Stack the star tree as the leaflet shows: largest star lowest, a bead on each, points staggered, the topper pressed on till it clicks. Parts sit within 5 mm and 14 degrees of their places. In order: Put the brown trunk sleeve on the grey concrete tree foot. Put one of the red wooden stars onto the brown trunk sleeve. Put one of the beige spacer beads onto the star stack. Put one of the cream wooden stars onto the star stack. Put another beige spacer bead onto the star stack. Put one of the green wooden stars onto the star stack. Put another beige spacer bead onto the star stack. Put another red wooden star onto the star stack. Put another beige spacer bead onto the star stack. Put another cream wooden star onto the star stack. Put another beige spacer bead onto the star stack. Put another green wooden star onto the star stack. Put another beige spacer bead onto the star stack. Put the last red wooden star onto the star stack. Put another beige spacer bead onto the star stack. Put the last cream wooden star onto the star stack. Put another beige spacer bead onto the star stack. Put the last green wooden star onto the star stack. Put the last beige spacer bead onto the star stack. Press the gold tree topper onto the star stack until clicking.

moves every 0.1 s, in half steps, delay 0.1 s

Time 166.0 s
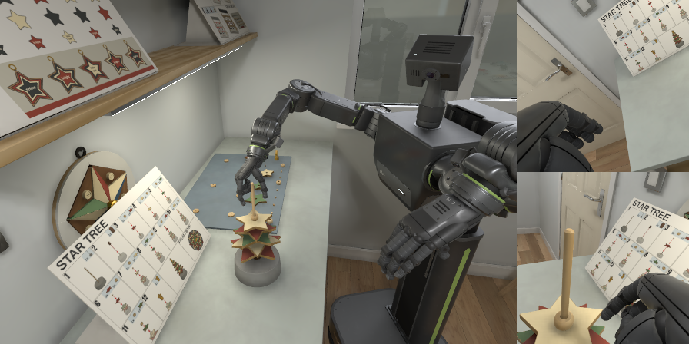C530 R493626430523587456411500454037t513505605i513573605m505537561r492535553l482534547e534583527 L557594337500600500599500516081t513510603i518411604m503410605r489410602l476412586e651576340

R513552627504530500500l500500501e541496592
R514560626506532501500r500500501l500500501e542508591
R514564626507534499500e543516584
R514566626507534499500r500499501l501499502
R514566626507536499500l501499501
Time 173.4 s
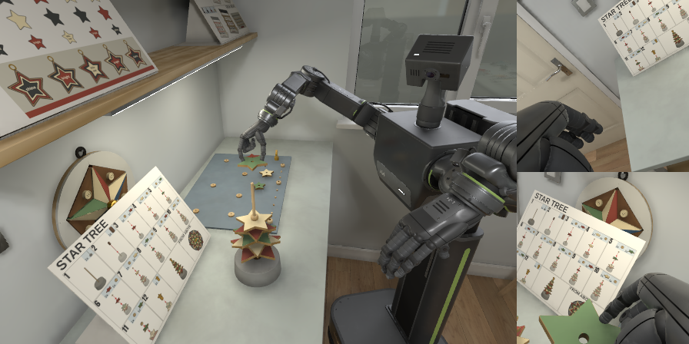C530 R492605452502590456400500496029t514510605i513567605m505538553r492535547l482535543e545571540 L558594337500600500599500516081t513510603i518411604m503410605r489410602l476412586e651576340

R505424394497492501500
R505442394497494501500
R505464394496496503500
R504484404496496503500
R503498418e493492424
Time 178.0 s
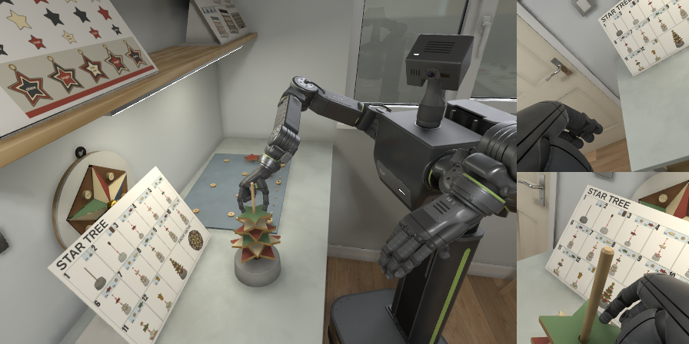C530 R493627418504589455400499491029t514510605i513567605m505538553r492535547l482535543e534577513 L558594337500600500599500516081t513510603i518411604m503410605r489410602l476412586e651576340

hold
hold
hold
Rt501508499i500492499r500501500
Rt499500500i500500501r500500499
Rt500499500i500501500r500499500
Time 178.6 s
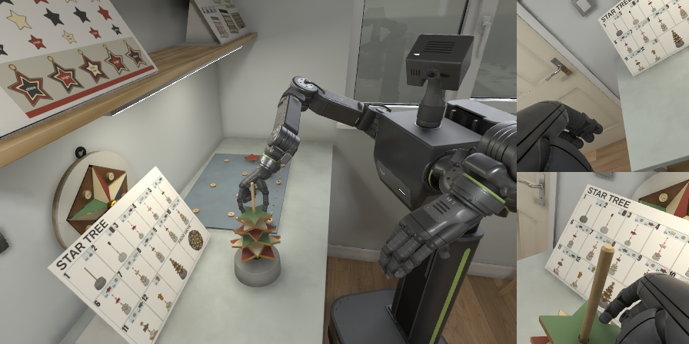C530 R492627418504589455400500491030t514510605i513567605m505538553r492535547l482535543e534577513 L558594337500600500599500516081t513510603i518411604m503410605r489410602l476412586e651576340

Rt500499500i501501500r500499500
R502492501t500498500i500502500
R504484502t500498500i500502500r500501500
R504474502t500496500i500504500m500499503r500500502l500500501
R503470504t499497500m500499506r500500504l501498503
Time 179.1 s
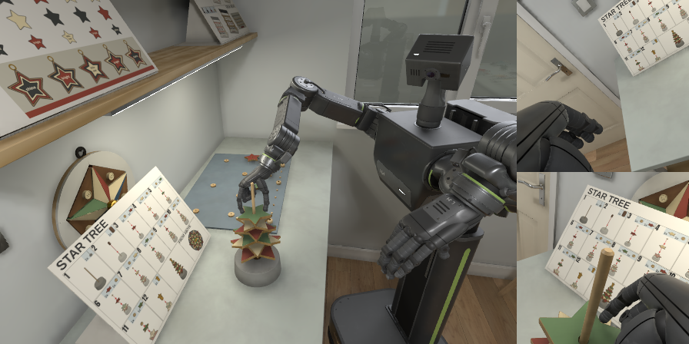C530 R492626417504589455400499491035t514507605i513570606m505538553r492535547l482535543e534576513 L557594337500600500599500516081t513510603i518411604m503410605r489410602l476412586e651576340

R501476503t499499500m500499506l500498504
Rm500500505r500500502
Rm500500503r500499504
Rm500500502r500499504l501500501
Rl501500501
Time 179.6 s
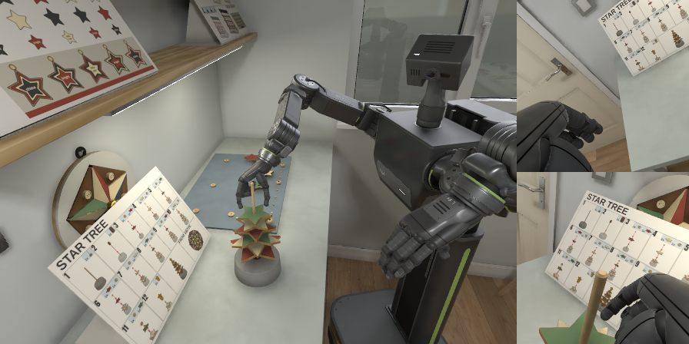C530 R492623417504589455400500491037t513505605i513573606m505536561r492534553l482533547e535575513 L558594337500600500599500516081t513510603i518411604m503410605r489410602l476412586e651576340

Rm500500501l500500501
R505498512t500505500i500495500l500500502
R509498530t500511500i500490500
R516498554t500503500i500497500
R522502578t500508499i500492499m500500498r500501499l500500499
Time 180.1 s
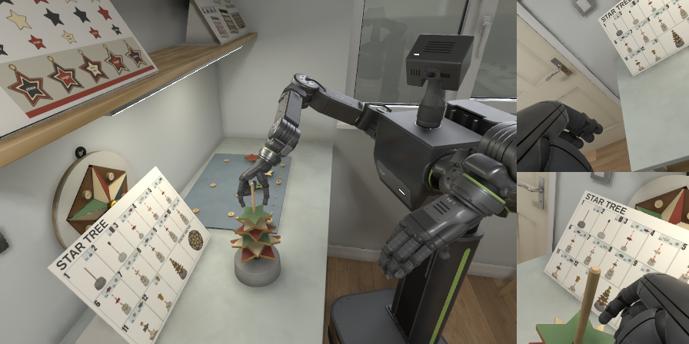C530 R493623421504589455400499491027t513512605i513566606m505536562r492533555l482533550e535575517 L557594337500600500599500516081t513510603i518411604m503410605r489410602l476412586e651576340

R528508597501502498500t499502500i499496500m499500500r500500501l500500501
R531518612501504498500t500503500m500500501r500500501l500500501
R534530623499504497500t500502500i500497500m500500501e534512611
R536540628498506499500t500509499i501490498m500500499r500500498l500500498
R538546629498506499500t500501500i500501500m500501500r500500499l501500500
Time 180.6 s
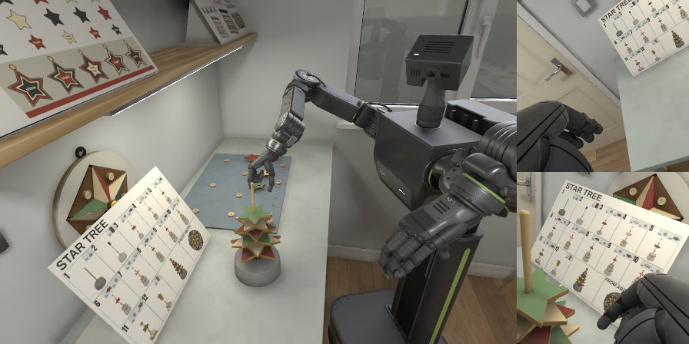C530 R499626441503589454400499493020t513516604i513561605m505536562r492534556l482533550e539576534 L558594337500600500599500516081t513510603i518411604m503410605r489410602l476412586e651576340

R538550629498508499500i500503500m500500501r500500501
R538552629499508497500m500500501r500500501l500500501
R536554628499508497500
R536554628499506497500e584556606
R536554628498506499500
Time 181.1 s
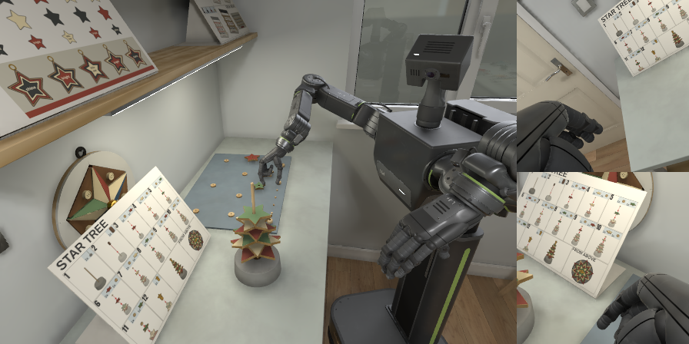C530 R506638471500588452400500499020t513517604i513562605m505536562r492534556l482533550e555588563 L558594337500600500599500516081t513510603i518411604m503410605r489410602l476412586e651576340

R539554627498508499500
R539554627498508499500
R537554626498508499500
R537554626500508500500
R537554626501508498500
